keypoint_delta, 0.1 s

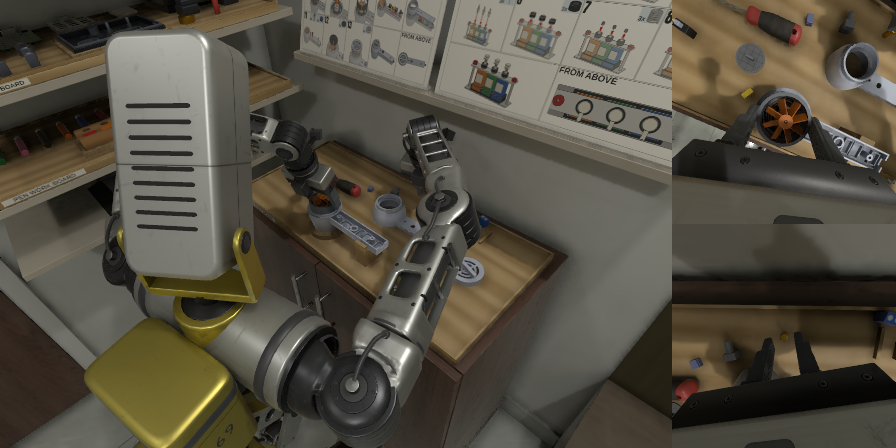R 181 621 787, 15 96 22, 82 0 -57, 29. L -81 570 727, 20 94 29, 82 0 -57, 69. Base. Camera 683, -6 67 74, 100 9 0

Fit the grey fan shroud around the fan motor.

R500500500 L501501499495500503505500497 B500500500
